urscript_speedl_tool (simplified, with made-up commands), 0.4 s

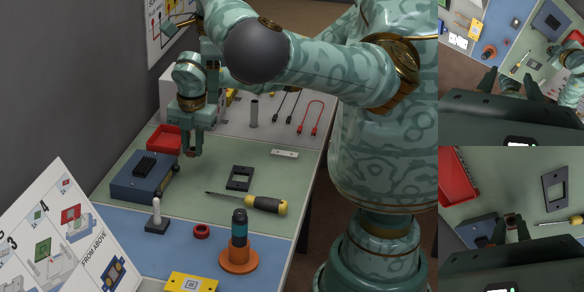R -59 827 1328, 0 100 0, 94 0 -35, 22. L -9 562 1124, -1 100 1, -3 -1 100, 56. Base. Camera 900, 0 52 85, 100 -1 0

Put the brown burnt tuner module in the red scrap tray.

right: speedl(in_tool([0.141, -0.150, -0.020, -0.01, 0.00, 0.26]), a=5)
right: rq_move(255)
left: speedl(in_tool([0.000, 0.000, 0.000, 0.00, 0.00, 0.00]), a=5)
left: rq_move(125)
set_base([0.000, 0.000, 0.000])
